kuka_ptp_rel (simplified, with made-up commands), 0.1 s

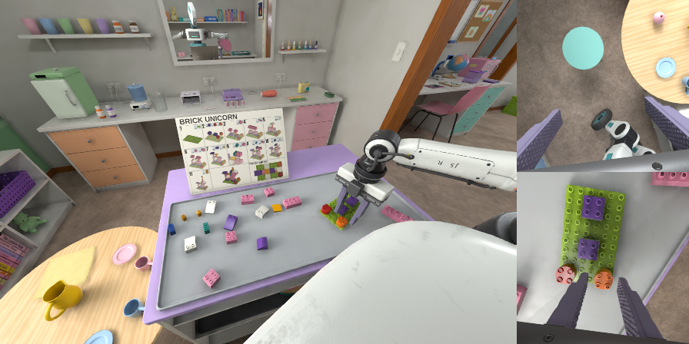R joints 97 113 -107 125 -98 83 -75, 242 -485 59, 0 0 -100, -100 3 0, 45. L joints -50 69 73 121 -91 114 -111, 255 500 180, 0 0 -100, 84 -55 0, 128. Torso joints 332. Base. Head -37 40. Camera 138 -51 531, 61 -46 -65, -60 -80 0

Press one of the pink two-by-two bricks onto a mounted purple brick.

R: PTP_REL {A1 0.23, A2 -0.58, A3 1.40, A4 -3.63, A5 1.04, A6 0.97, A7 -1.35}
L: PTP_REL {A1 0.10, A2 0.17, A3 0.18, A4 -0.08, A5 0.19, A6 0.24, A7 0.10}
SET_torso({t1 -1.7})
